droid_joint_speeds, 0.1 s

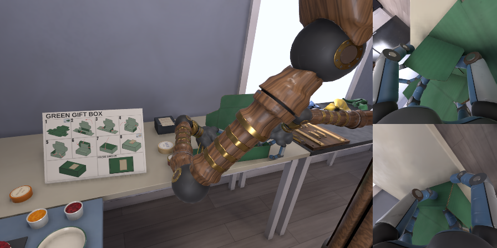R joints 61 49 -125 131 7 -90 -13, 509 -96 55, 53 1 -85, -3 100 0, 14, tips 0 -3 173, 64 0 179, -5 31 177, -83 1 180. L joints 77 35 -94 96 88 -79 -78, 562 131 51, -6 -81 -58, 4 58 -82, 53, tips 0 43 177, 81 0 183, 0 -30 179, -102 -1 181. Torso joints 397. Base. Camera -239 662 632, 84 -32 -44, -34 -94 4

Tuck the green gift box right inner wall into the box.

[0.06, 0.04, -0.19, 0.06, -0.30, 0.08, 0.10, 1.00, 0.000, 0.000, 0.000, 0.000, 0.000, 0.000, 0.000, 0.000, 0.000, 0.000, 0.000, 0.000, 0.00, 0.00, 0.00, 0.00, 0.00, 0.00, 0.00, 0.66, 0.000, 0.000, 0.000, 0.000, 0.000, 0.000, 0.000, 0.000, 0.000, 0.000, 0.000, 0.000, 0.000, 0.000, 0.000, 0.00]
